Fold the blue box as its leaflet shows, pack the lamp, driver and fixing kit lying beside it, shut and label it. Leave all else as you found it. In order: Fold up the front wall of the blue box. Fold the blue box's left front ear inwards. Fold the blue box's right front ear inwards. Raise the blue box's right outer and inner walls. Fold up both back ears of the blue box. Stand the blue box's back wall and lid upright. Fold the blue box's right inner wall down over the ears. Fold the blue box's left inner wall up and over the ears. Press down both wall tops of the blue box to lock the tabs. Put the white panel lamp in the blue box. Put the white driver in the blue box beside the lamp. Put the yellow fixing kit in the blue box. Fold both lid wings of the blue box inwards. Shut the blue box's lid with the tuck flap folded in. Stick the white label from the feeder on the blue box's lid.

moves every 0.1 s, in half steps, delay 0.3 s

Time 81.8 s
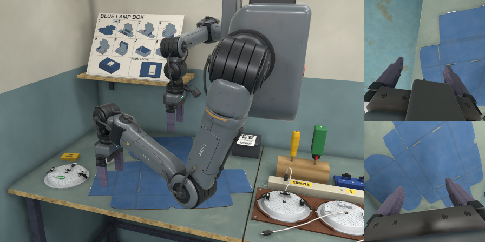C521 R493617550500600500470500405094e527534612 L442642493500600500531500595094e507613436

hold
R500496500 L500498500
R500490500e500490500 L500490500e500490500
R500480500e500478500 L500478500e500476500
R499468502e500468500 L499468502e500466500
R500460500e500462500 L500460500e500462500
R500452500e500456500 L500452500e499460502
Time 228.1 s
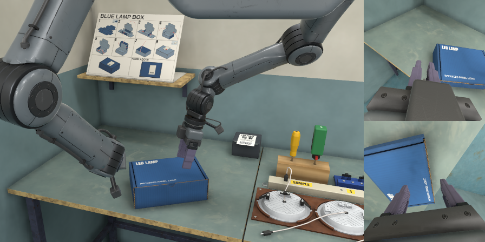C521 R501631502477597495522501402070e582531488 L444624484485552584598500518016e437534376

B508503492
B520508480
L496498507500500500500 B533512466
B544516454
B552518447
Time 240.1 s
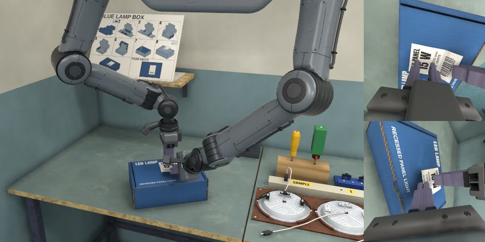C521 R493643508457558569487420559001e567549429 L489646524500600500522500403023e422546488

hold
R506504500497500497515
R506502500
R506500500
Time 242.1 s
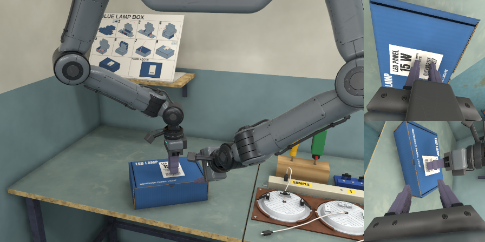C521 R511630486458560568486421560060e588538408 L492648514500600500522500403023e421545486

L498472499498500499522
L480442496
L460424492500500500537
L435420486
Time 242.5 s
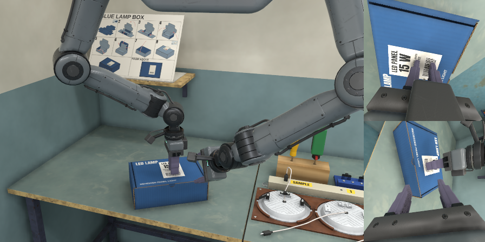C521 R511630486458560568486421560060e588538408 L492645513500600500522500403023e420545485

L418422482
L401436477
L398452477
L435472486
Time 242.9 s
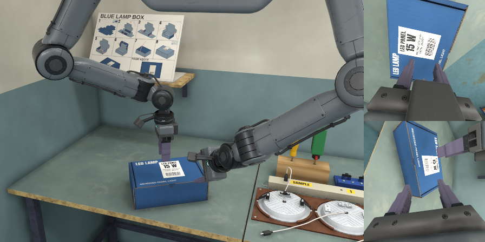C521 R511630486458560568486421560060e588538408 L479628510500600500522500403060e407537475

hold
hold
hold
hold
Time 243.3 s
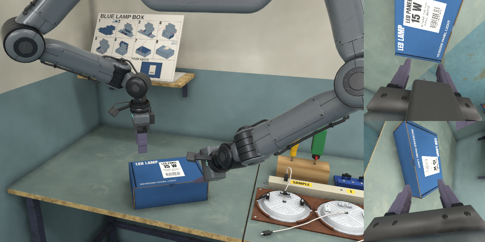C521 R511630486458560568486421560060e588538408 L465621507500600500522500403060e396527472

hold
L498502499
hold
L500500497
L501500498
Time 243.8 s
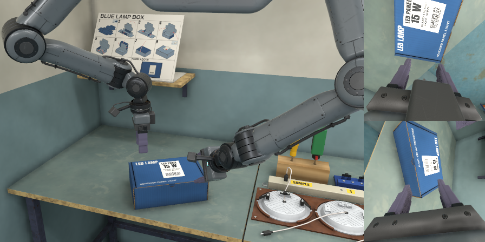C521 R511630486458560568486421560060e588538408 L465621507500600500522500403060e396527472

hold
hold
hold
hold
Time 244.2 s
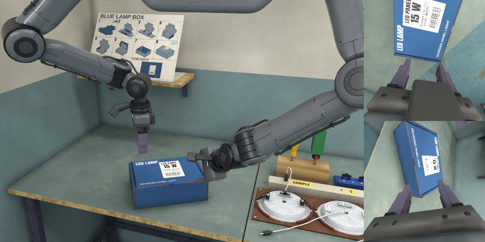C521 R511630486458560568486421560060e588538408 L465621507500600500522500403060e396527472

hold
hold
hold
hold
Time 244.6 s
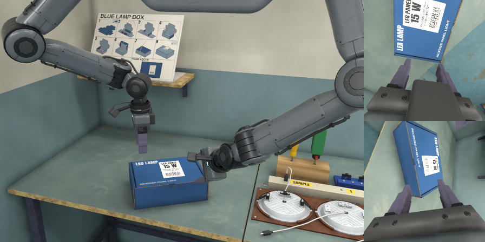C521 R511630486458560568486421560060e588538408 L465621507500600500522500403060e396527472

hold
hold
hold
hold
